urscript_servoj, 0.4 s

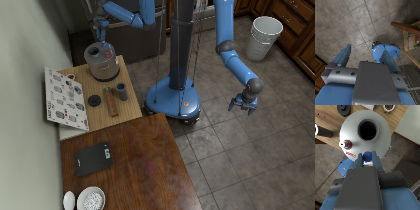R joints 81 -9 129 21 -109 -54, 207 -512 298, 37 -11 -92, -31 -95 -1, 28. L joints 30 27 79 0 -106 -30, 526 472 265, 0 0 -100, 0 -100 0, 94. Torso joints 836. Base. Camera 1193 225 1250, -50 -17 -85, -29 96 -3
servoj([1.4057, -0.1499, 2.2494, 0.3704, -1.8955, -0.9356]) # right
rq_move(178) # right
servoj([0.5220, 0.4765, 1.3776, 0.0004, -1.8546, -0.5218]) # left
rq_move(0) # left
set_torso([0.836])
set_base([0.000, 0.000, 0.0000])

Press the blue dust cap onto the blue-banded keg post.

servoj([1.4631, -0.1471, 2.2130, 0.3728, -1.8880, -1.0289]) # right
rq_move(254) # right
servoj([0.5217, 0.4761, 1.3788, -0.0001, -1.8550, -0.5217]) # left
